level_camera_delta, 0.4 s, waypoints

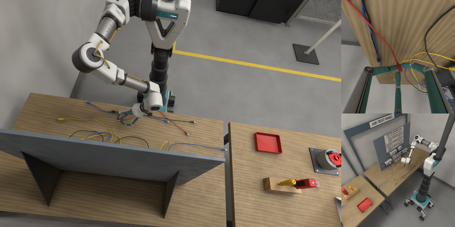R -156 1081 475, -65 76 -4, -33 -33 -88, 14, tips 0 -8 199, 15 6 199, -13 8 199. Base. Camera 1964, 12 89 44, 99 -13 0

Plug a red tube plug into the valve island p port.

R462562510500512499486t500507498i489491495m500500500 B500500500
